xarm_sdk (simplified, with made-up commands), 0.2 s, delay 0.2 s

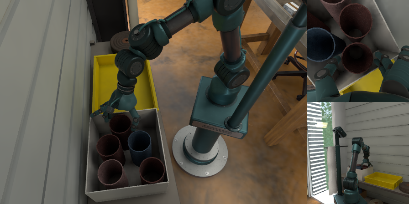R 409 445 175, 9 39 -91, 99 -8 6, 91, tips 0 -56 144, 35 103 129, 12 53 147, -12 53 147, -35 103 129. Camera 167 773 853, 18 -55 -82, -95 -31 0
arm.set_servo_cartesian([408.5, 445.2, 175.0, 176.1, -23.6, 86.9])
arm.set_gripper_position(613)
arm.move_thumb(0.0, -56.4, 144.4)
arm.move_index(34.5, 102.8, 129.0)
arm.move_middle(11.5, 52.7, 146.5)
arm.move_ring(-11.5, 52.7, 146.5)
arm.move_little(-34.5, 102.8, 129.0)

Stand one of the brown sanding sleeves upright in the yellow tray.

arm.set_servo_cartesian([408.2, 444.5, 161.2, 176.1, -23.5, 86.9])
arm.set_gripper_position(611)
arm.move_thumb(0.0, -56.3, 143.8)
arm.move_index(34.5, 102.6, 128.7)
arm.move_middle(11.5, 53.1, 146.5)
arm.move_ring(-11.5, 53.1, 146.5)
arm.move_little(-34.5, 102.6, 128.7)
